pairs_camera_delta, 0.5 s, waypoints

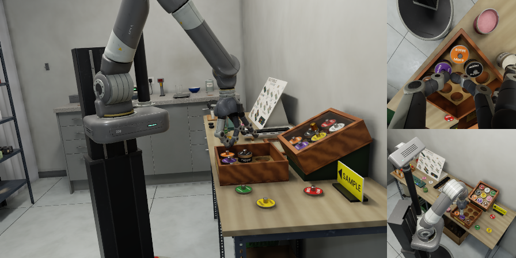R 139 50 1174, 8 97 23, 75 -21 63, 0, tips 0 -15 173, 30 120 161, 0 6 173, -30 117 163. Base. Camera 439, -8 -97 -23

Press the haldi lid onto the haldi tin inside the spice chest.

position x=+39 y=+38 z=-180 rotation rx=-0.3 ry=-5.3 rz=-1.2 grip=+20 thumb thumb_x=+0 thumb_y=-9 thumb_z=+3 index index_x=+0 index_y=+5 index_z=-4 middle middle_x=+0 middle_y=+14 middle_z=+5 ring ring_x=+0 ring_y=+8 ring_z=-7 | base forward=+0 left=+0 turn_left=+0.0
